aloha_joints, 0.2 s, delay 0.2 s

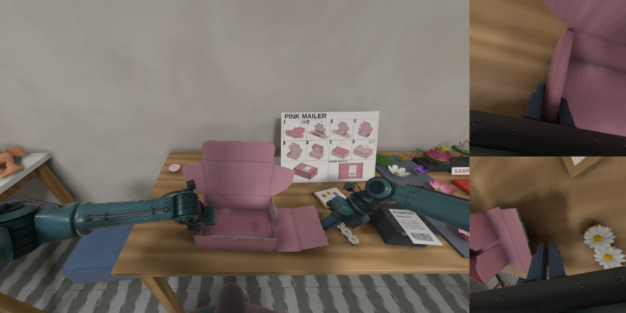R joints 60 66 -85 90 109 -57 14, 440 -298 26, 3 50 -87, -5 -87 -50, 6. L joints 64 35 -93 106 40 -72 77, 471 104 22, 42 -3 -91, -5 -100 1, 16. Torso joints 416. Base. Camera 115 -2 559, 80 -1 -60, -2 -100 0
[1.112, 0.605, -1.616, 1.853, 0.691, -1.264, 1.349, 0.15, 1.052, 1.150, -1.476, 1.566, 1.900, -0.998, 0.247, 0.05, 0.416, 0.000, 0.000, 0.000]

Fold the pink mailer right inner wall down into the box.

[1.099, 0.603, -1.627, 1.837, 0.660, -1.249, 1.359, 0.15, 1.054, 1.143, -1.477, 1.579, 1.883, -0.986, 0.280, 0.16, 0.415, 0.000, 0.000, 0.000]
